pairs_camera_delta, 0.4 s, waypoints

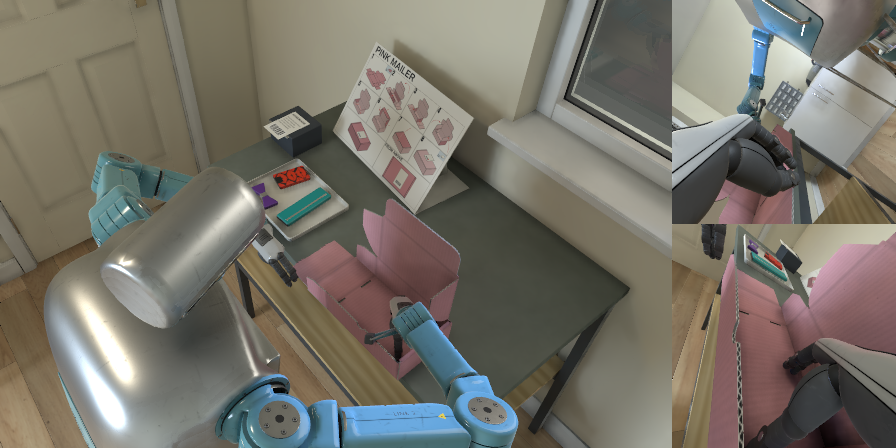R 138 243 1336, 0 67 75, 2 -75 67, 96, tips 15 -11 123, 21 102 125, 5 104 125. L -113 133 1421, 48 78 40, -44 -18 88, 0, tips 16 -37 125, 21 -55 126, 4 -50 126. Base. Camera 1173, 0 -67 -74

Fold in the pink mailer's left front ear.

R: position x=+0 y=+11 z=+12 rotation rx=+0.1 ry=+0.1 rz=+0.0 thumb thumb_x=+0 thumb_y=+1 thumb_z=+1 index index_x=+0 index_y=+1 index_z=+0 middle middle_x=+0 middle_y=+0 middle_z=+0 | L: position x=+20 y=+23 z=-15 rotation rx=-0.2 ry=+0.2 rz=+0.1 grip=-1 thumb thumb_x=+1 thumb_y=-17 thumb_z=-6 index index_x=-1 index_y=+12 index_z=-4 middle middle_x=+0 middle_y=+4 middle_z=-3 | base forward=+0 left=+0 turn_left=+0.0
